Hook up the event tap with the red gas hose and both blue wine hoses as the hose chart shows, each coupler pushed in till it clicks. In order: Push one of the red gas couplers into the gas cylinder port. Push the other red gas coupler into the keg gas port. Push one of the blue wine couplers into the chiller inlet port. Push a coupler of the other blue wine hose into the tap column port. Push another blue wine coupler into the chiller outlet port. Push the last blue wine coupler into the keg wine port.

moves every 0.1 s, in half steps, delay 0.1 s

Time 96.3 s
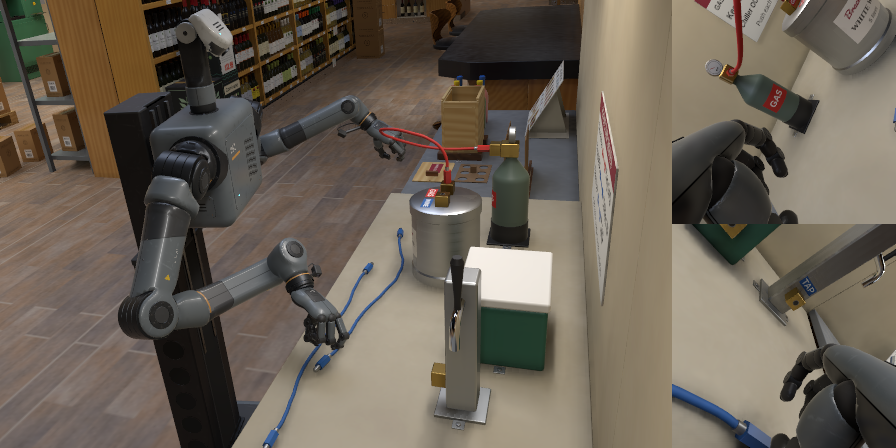C525 R476709525490593466573484434018t517523608i526570609m506544575r487540566e397659497 L533670723532593517426513565018t517478608i526430609m506456575r487460566e418651713

R506532498
R510512494
R512502491
R510500492
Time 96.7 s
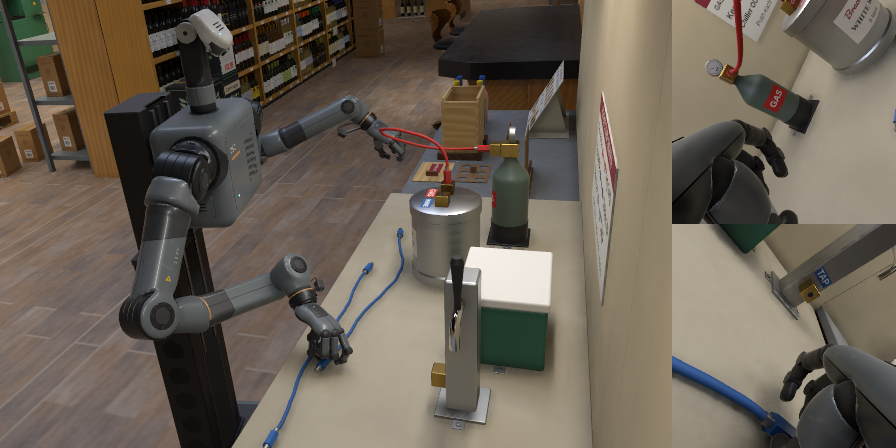C525 R478716524490593466574484434018t517523608i526570609m506544575r487540566e397660498 L533670723532593517426513565018t517478608i526430609m506456575r487460566e418651713

R508498496
R502500500
R494502504
R488504507e498496498
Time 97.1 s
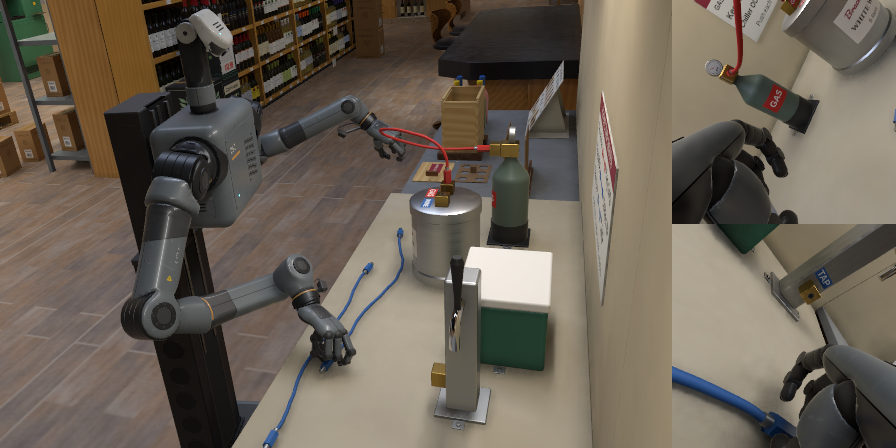C525 R479717523490593466574484434018t517523608i526570609m506544575r487540566e397660498 L533670723532593517426513565018t517478608i526430609m506456575r487460566e418651713

R492510504
R498514502
hold
R498510498
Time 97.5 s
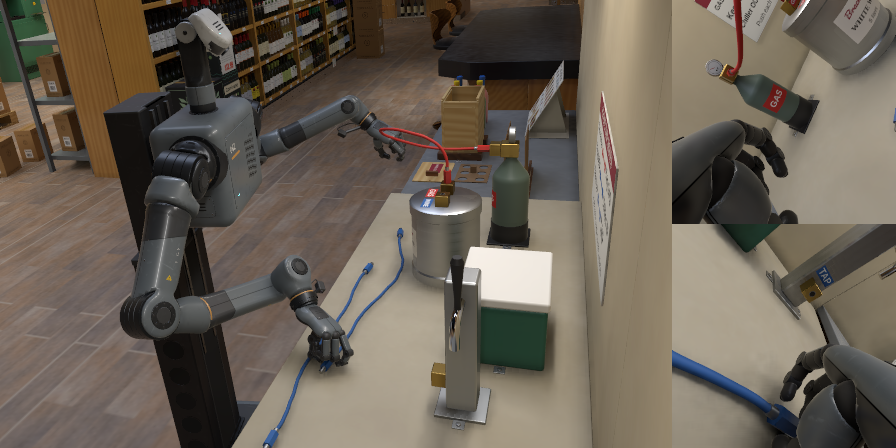C525 R478718524490594466574484434018t515522607i526570609m506544575r487540566e397660498 L533670723532593517426513565018t517478608i526430609m506456575r487460566e418651713

hold
Rt503500501
Rt503503501i500497500
R498506498t502505500i499495500
